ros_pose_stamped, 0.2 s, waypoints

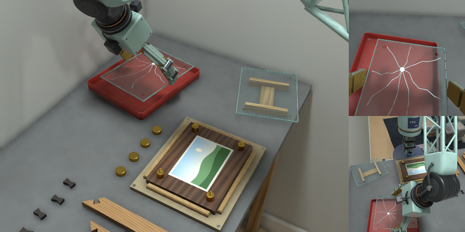R 1000 -345 72, -11 -47 -87, -98 18 3, 169. Camera 456 507 808, 35 -65 -68, -87 -49 2
pose: {position: {x: 1.0000, y: -0.3447, z: 0.0716}, orientation: {x: 0.621, y: -0.742, z: 0.151, w: 0.202}}
gripper: {position: 0.1689}

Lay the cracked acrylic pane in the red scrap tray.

pose: {position: {x: 1.0183, y: -0.3577, z: 0.0587}, orientation: {x: 0.621, y: -0.739, z: 0.166, w: 0.199}}
gripper: {position: 0.1597}
